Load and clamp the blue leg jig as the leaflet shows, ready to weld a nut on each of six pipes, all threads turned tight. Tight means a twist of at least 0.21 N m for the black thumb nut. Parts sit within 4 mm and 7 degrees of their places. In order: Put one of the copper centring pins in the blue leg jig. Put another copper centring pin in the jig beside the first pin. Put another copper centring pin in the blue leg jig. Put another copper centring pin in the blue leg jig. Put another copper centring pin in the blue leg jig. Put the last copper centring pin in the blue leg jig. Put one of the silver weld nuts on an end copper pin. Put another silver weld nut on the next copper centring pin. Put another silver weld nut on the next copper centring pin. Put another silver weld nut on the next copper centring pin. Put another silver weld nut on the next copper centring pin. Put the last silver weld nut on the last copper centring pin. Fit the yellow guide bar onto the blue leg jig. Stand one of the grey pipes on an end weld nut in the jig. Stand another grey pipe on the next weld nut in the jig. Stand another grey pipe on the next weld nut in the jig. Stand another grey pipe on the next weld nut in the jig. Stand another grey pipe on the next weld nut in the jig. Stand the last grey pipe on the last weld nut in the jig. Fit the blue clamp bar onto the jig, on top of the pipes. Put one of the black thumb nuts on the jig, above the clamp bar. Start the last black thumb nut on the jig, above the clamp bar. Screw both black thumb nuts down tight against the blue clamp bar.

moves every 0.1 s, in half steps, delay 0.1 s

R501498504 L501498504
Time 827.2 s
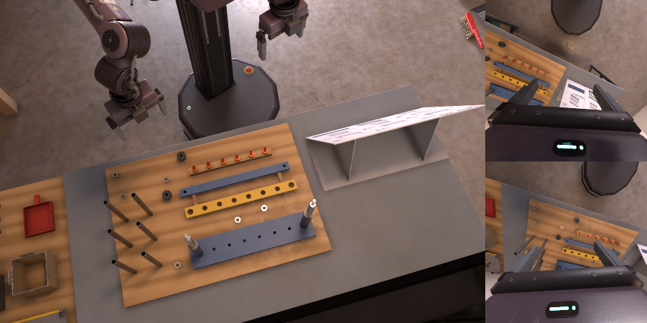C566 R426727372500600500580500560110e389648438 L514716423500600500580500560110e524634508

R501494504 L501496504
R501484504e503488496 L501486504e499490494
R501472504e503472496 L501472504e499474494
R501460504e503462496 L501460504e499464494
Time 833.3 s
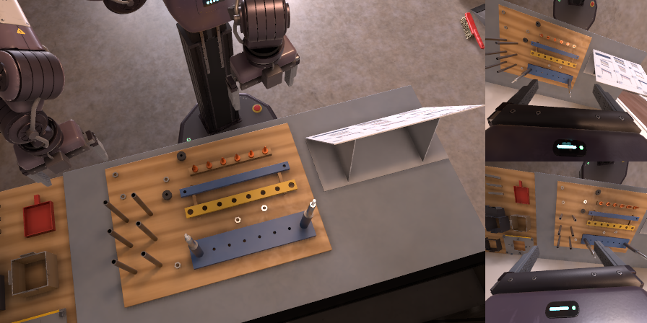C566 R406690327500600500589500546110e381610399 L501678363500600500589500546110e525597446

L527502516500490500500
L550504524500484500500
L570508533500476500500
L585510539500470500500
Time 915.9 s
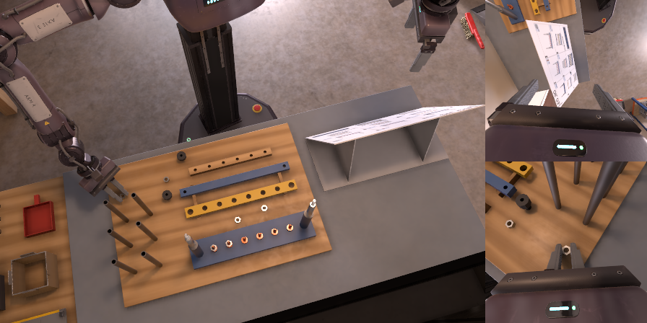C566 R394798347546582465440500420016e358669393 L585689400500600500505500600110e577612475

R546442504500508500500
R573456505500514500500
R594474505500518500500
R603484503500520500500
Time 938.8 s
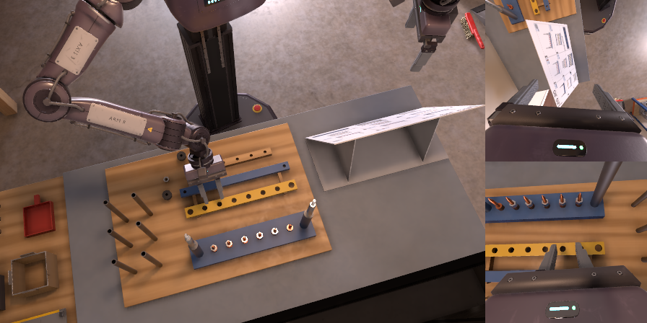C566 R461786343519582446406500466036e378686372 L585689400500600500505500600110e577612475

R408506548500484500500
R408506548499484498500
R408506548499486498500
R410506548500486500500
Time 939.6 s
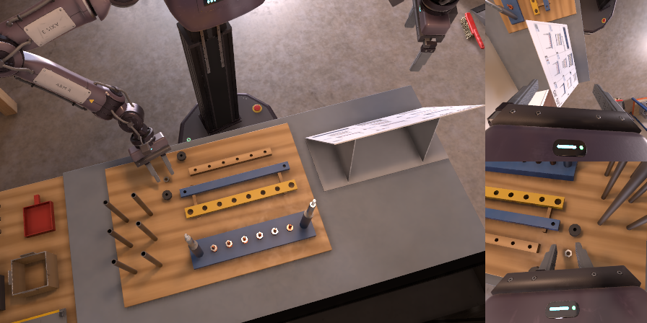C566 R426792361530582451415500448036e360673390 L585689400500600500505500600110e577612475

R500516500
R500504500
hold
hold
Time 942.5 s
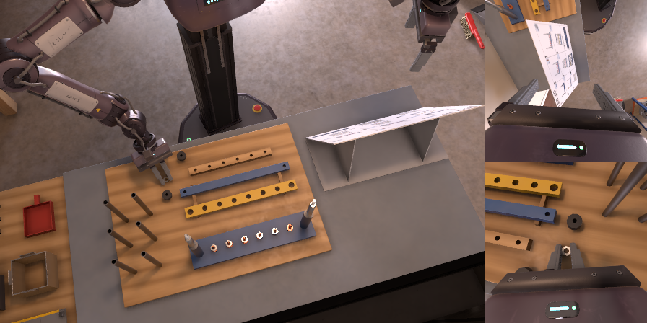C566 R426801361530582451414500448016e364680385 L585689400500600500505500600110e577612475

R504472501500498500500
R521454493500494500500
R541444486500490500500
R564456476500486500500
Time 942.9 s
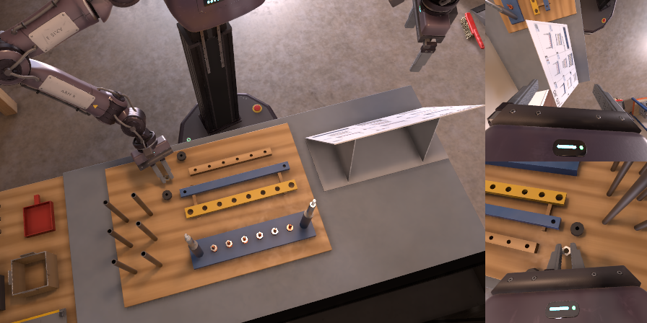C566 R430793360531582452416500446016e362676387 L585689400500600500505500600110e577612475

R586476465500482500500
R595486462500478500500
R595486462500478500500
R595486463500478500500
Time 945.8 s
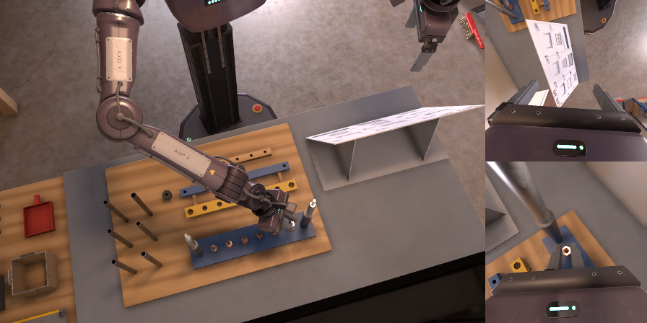C566 R523785322555582485475500403016e423691357 L586689400500600500505500600110e577612476

hold
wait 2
R499500502
R499502502
R499506502
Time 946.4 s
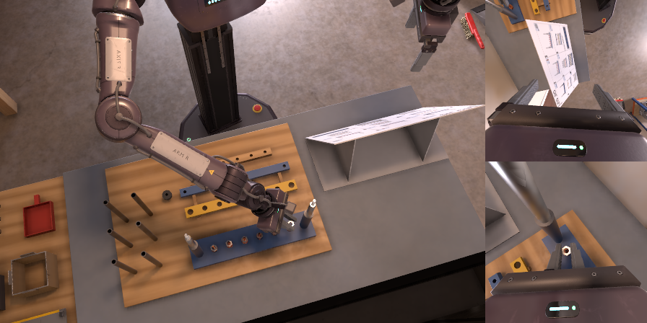C566 R523785322556582485475500403016e423691357 L586689400500600500505500600110e577612475

R498508501
R497508503
R499508504
R499510502
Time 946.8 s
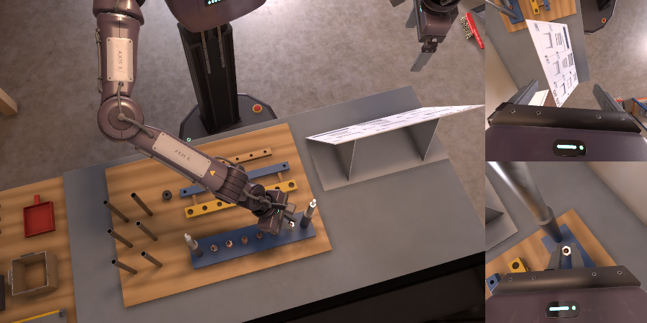C566 R523787322555582485475500403016e424692358 L586690400500600500505500600110e577612475

R498510501
R498508501
R498508501
R498508501
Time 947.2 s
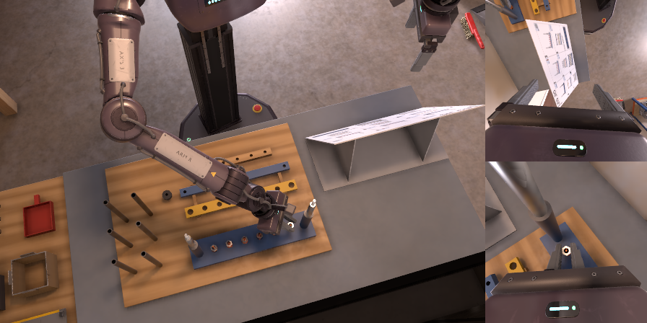C566 R523789322555582485475500403016e425693358 L586689400500600500505500600110e577612475

R498508501
R498508501
R498508501
R499508504
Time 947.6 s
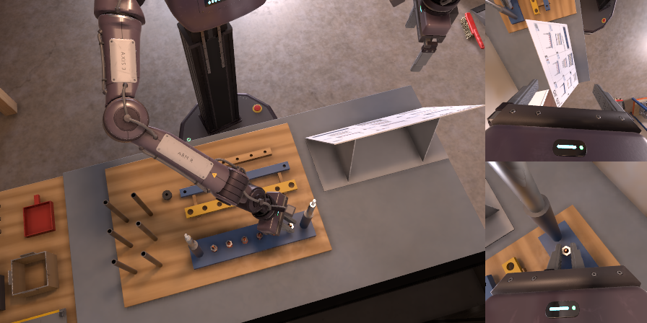C566 R523791322555582485475500403016e426694359 L586689400500600500505500600110e577612476

R499508504
R498506501
R498504501
R498502501500500500510
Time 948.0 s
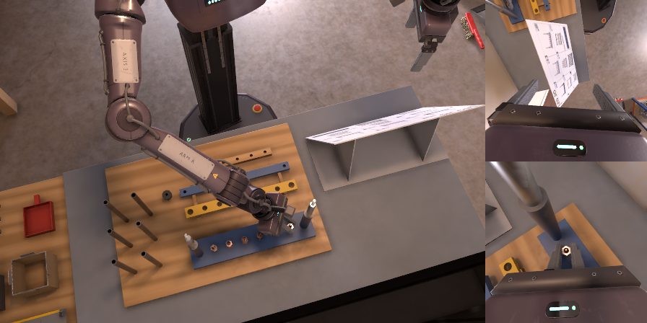C566 R523793322555582485475500403016e426695359 L586689400500600500505500600110e577612475

R498500501500500500509
hold
hold
hold
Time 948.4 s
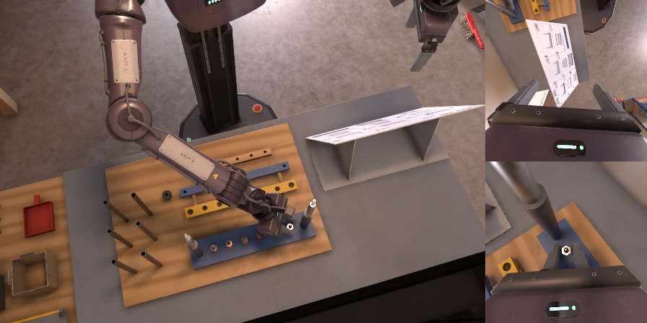C566 R523794322555582486475500403025e427696359 L586689400500600500505500600110e577612475

hold
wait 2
R499486502
R497470503500500500527
R483454510499494502500
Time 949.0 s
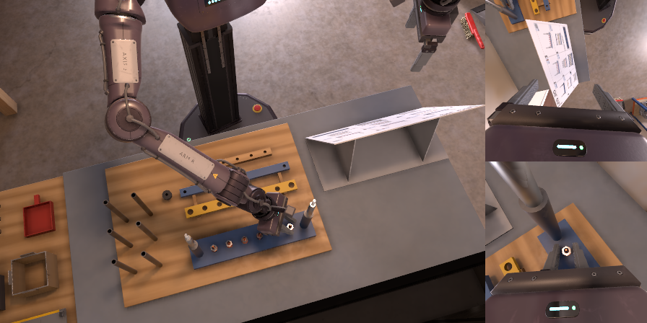C566 R523791322555582485475500403025e425694359 L586690400500600500505500600110e577612475

R465448522501488504500
R444466537502478507500
R425494548502470509500
R418506552501468511500e455472498
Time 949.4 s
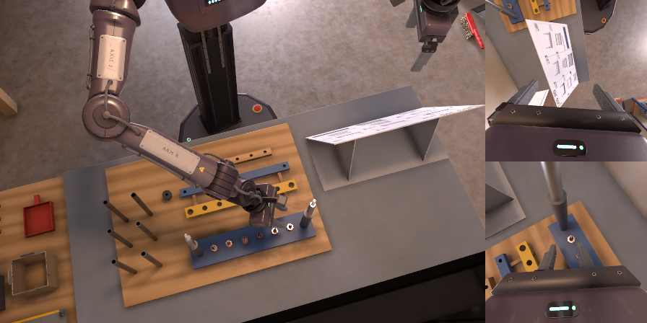C566 R512784329553585494490500400052e414687357 L586689400500600500505500600110e577612476

R417506554501466511500
R417506554501466511500
R419510555499468510500
R427514547499472510500
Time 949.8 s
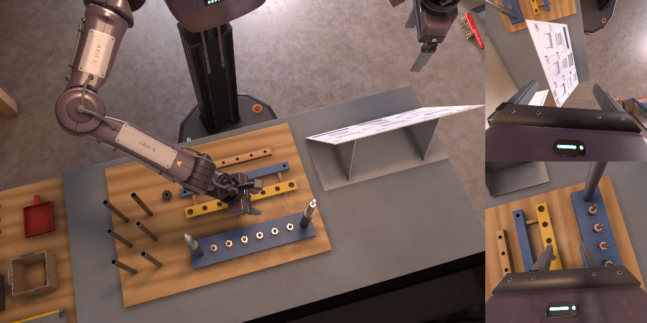C566 R496785340546588505512500401052e405682357 L586690400500600500505500600110e578612475

R440522540500476508500
R467526522499486504500
R490526508
R499516502
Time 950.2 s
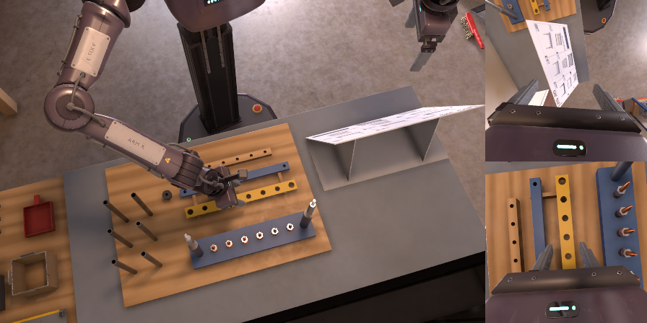C566 R485791346541590511526500404052e400681359 L585689400500600500505500600110e578612475

hold
hold
hold
R500508500500500500491
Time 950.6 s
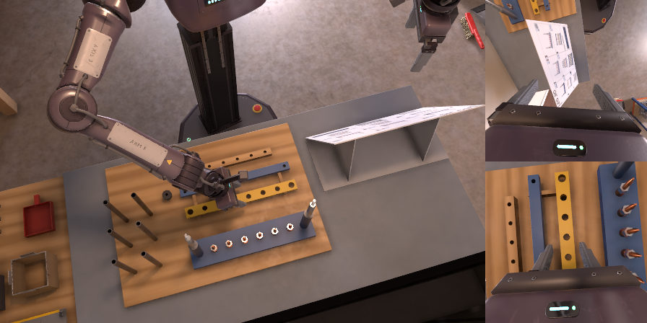C566 R485792346541590511526500404052e401682359 L586689400500600500505500600110e577612475

R502520499
R502528499
R502530501
R499520502
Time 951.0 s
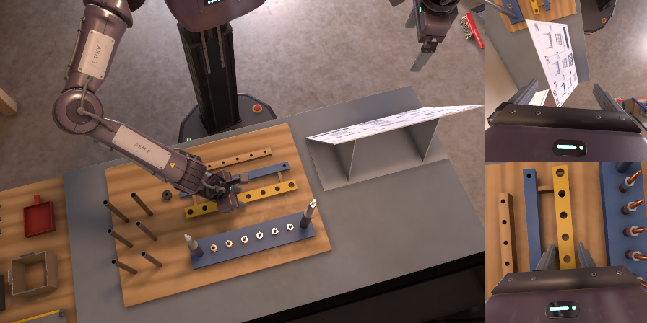C566 R486798345541590511526500404043e404685358 L586690400500600500505500600110e577612475

R499510504
hold
hold
R498498501500500500460
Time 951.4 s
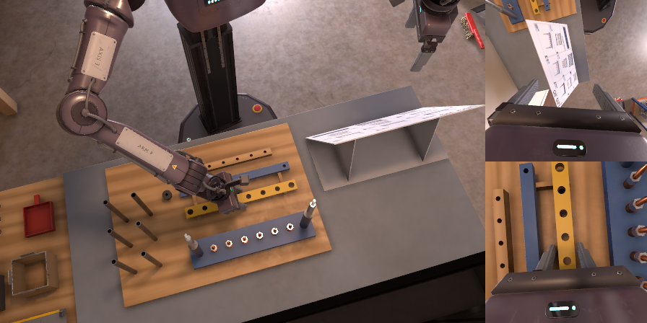C566 R486799346541590511526500404043e404686359 L585689400500600500505500600110e578612475

R498498499500500500460
R500498500500500500460
R499498502500500500462
hold
hold
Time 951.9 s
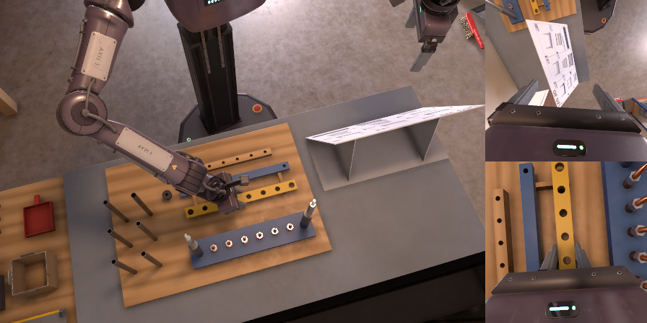C566 R486799346541591511526500404032e404686359 L586689400500600500505500600110e578612475

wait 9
R501498502
hold
hold
hold
R499486502
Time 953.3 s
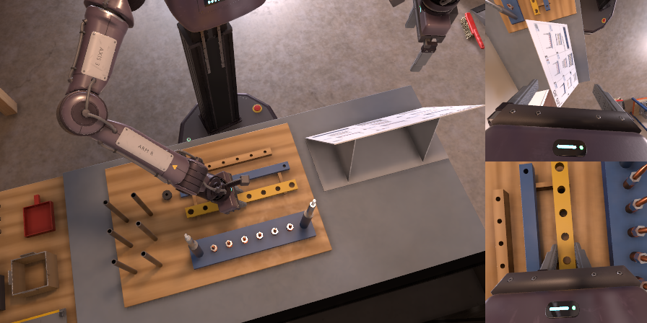C566 R486799346541591511526500404032e405686359 L585689400500600500505500600110e577612475

R498470499
R499442496
R502418492500500500500
R505404483
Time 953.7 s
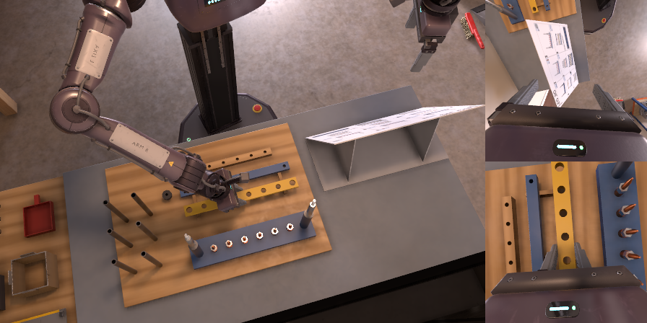C566 R486788344541591511526500404032e400680358 L585689400500600500505500600110e577612475

R507400475
R508400471e495452495
R508400469
R508402469
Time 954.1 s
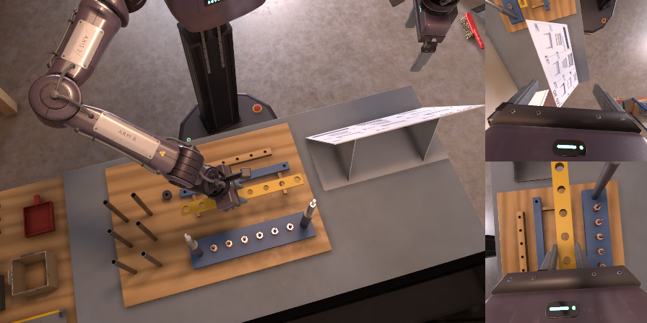C566 R488769339541591511526500404032e398672358 L585689400500600500505500600110e577612475

R508400469
R509400467
R509404465
R515414452
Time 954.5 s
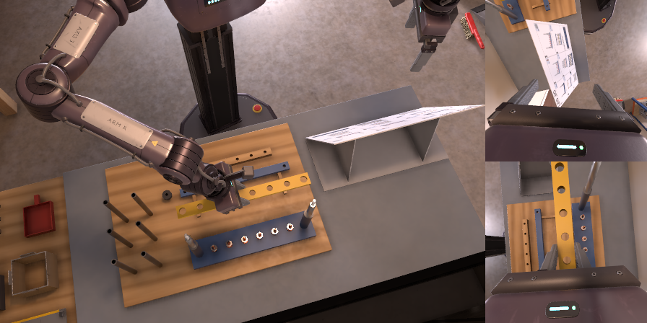C566 R490744330541591511526500404032e398662357 L585689400500600500505500600110e577612475

R517426438
R518450434
R516476442
R508500469
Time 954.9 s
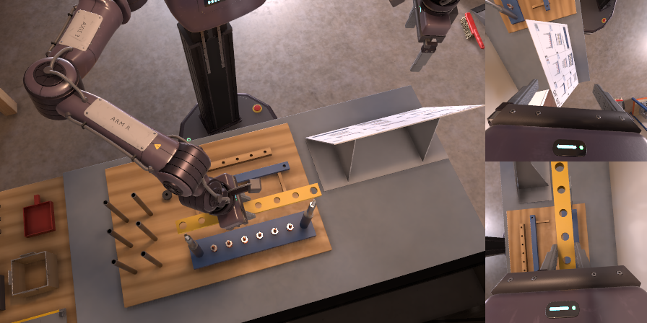C566 R494733316541591512527501404032e408657355 L586690400500600500505500600110e577612475

R502514494
R497512503
hold
R498498501
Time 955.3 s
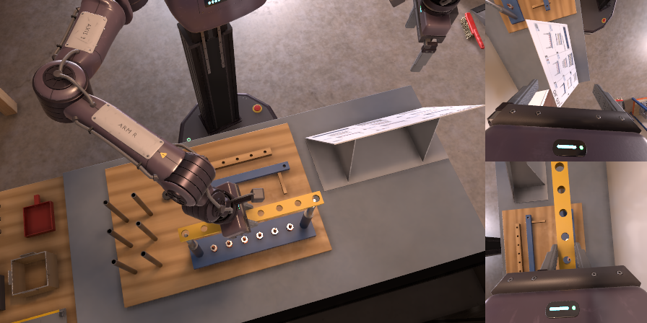C566 R494736315541591511526500404032e409658355 L585689400500600500505500600110e577612476

hold
hold
hold
R499506504
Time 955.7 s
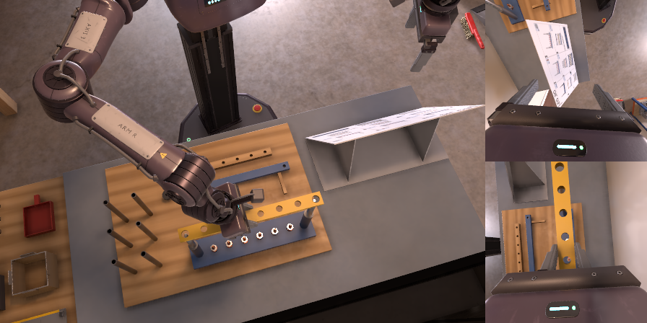C566 R495736314541591511526500404032e409658354 L586690400500600500505500600110e577612475

R497516503
R497528503
R498534501
R498530501
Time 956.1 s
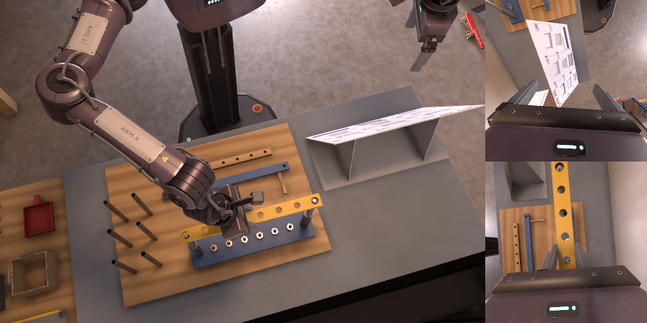C566 R494741315541591512526500404032e409660354 L585689400500600500505500600110e577612476

R499522504
R499510504
hold
hold
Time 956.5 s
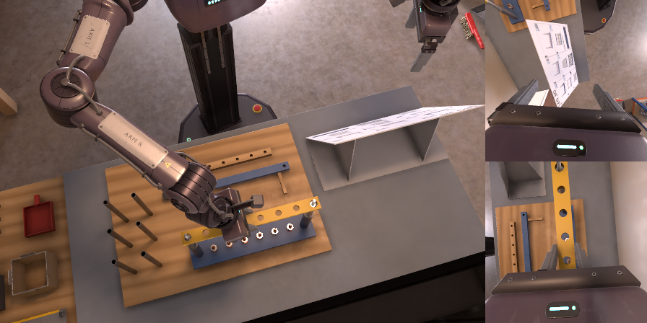C566 R494746315541591511526500404032e410662354 L586689400500600500505500600110e577612476

hold
hold
R498498501
R498502501
R497506503
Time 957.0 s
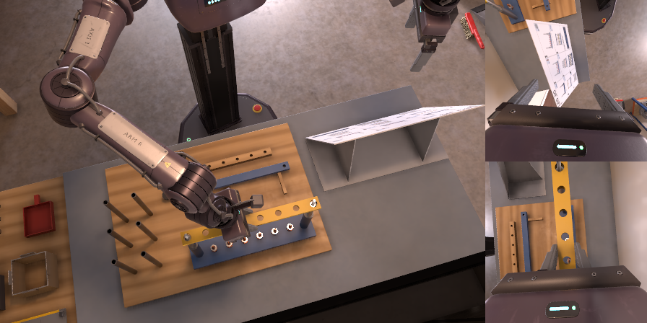C566 R494746314541591511526500404032e410662354 L586689400500600500505500600110e577612476

R499506504
R499506502
R499506502
R499506504
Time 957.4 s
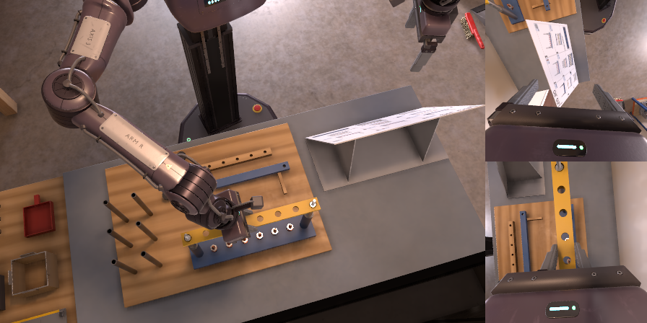C566 R494748314541591511526500404032e410663354 L586689400500600500505500600110e577612476

R497504503
R497502503
hold
R499498502
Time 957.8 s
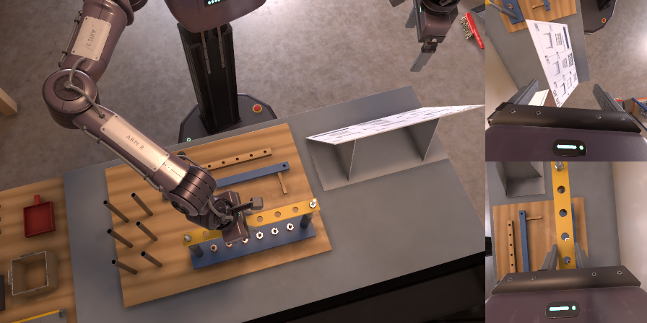C566 R494749314541591511526500404032e410664354 L585689400500600500505500600110e577612476

hold
hold
R499510504
R499522504
R498534501
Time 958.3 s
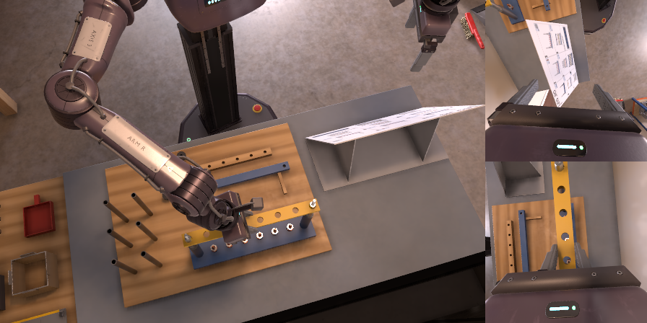C566 R494752315541591512526501404032e411665354 L586689400500600500505500600110e577612476

R498540499
R498544501
R499542502
R499536502
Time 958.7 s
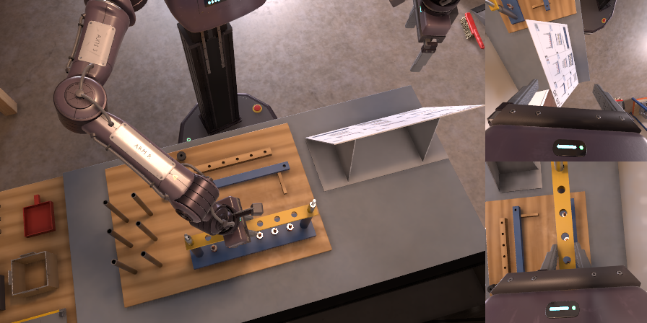C566 R494762314541591512526500404032e413670354 L586689400500600500505500600110e577612476

R499528502
R498518501
R498508501
R498502501
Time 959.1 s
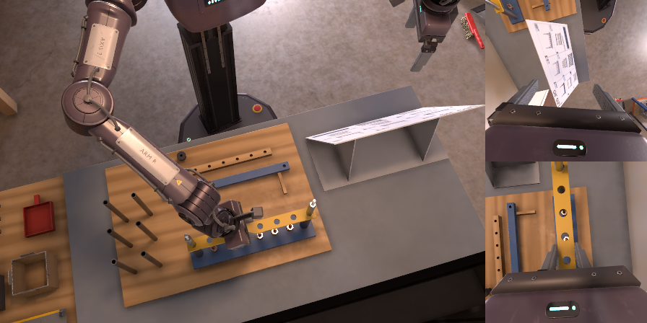C566 R494767314541591512526500404032e414672354 L586689400500600500505500600110e577612476

R499502502500500500511
hold
hold
hold
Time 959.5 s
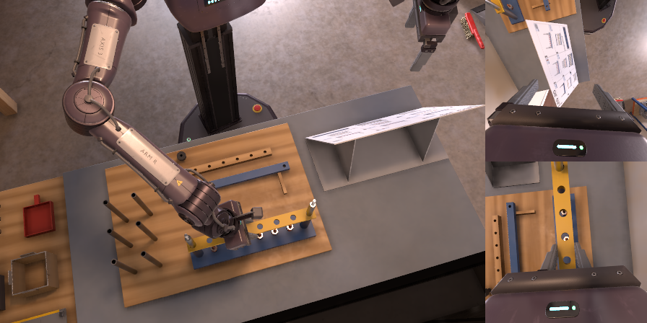C566 R494767314541591512526500404032e415672354 L585689400500600500505500600110e577612475

hold
hold
hold
hold
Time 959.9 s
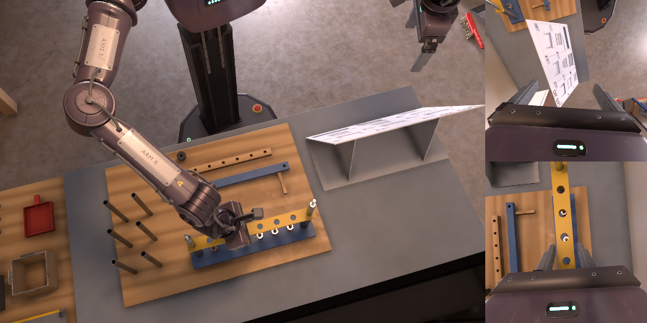C566 R495768314541591512527501404043e415672354 L586690400500600500505500600110e577612475

R497498503
hold
R497498503
hold
hold
